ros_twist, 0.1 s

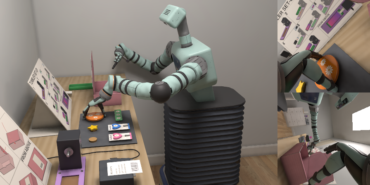R 487 -247 147, 50 62 -60, -20 76 62, 81, tips 13 -10 103, 18 89 104, 3 90 105. L 620 230 17, 5 1 -100, -99 -9 -5, 81, tips 12 10 103, 18 -90 104, 3 -88 105. Base. Camera 563 1688 690, -11 -93 -36, -99 12 -3

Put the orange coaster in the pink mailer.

right_twist: {linear: {x: 0.004, y: 0.001, z: -0.002}, angular: {x: 0.00, y: 0.00, z: 0.00}}
right_gripper: {position: 0.081}
right_thumb: {thumb_x: 0.000, thumb_y: 0.000, thumb_z: 0.000}
right_index: {index_x: 0.000, index_y: 0.000, index_z: 0.000}
right_middle: {middle_x: 0.000, middle_y: 0.000, middle_z: 0.000}
left_twist: {linear: {x: 0.002, y: 0.001, z: 0.029}, angular: {x: 0.00, y: 0.00, z: 0.00}}
left_gripper: {position: 0.071}
left_thumb: {thumb_x: 0.000, thumb_y: 0.000, thumb_z: 0.000}
left_index: {index_x: 0.000, index_y: 0.000, index_z: 0.000}
left_middle: {middle_x: 0.000, middle_y: 0.000, middle_z: 0.000}
cmd_vel: {linear: {x: 0.000, y: 0.000}, angular: {z: 0.00}}
